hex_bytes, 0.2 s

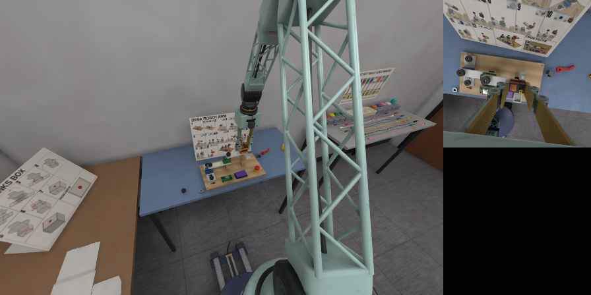R 137 640 740, 0 100 0, 95 0 32, 42. Base. Camera 826, 0 66 75, 100 0 0

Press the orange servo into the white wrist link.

800801832800800800D05800800800
